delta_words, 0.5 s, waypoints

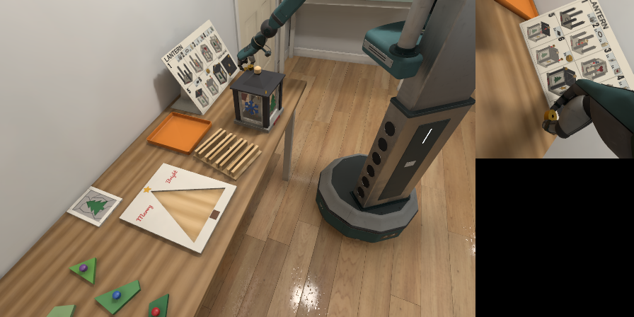R -18 686 1233, 0 97 26, -100 0 2, 11, tips 15 28 124, 15 64 125, 6 44 63. Base. Camera 1567, -7 74 67, 100 9 0

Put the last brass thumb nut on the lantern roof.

R right 53 up 113 near 27 tipaway 0 close 11t501510497i502491498 B500500500
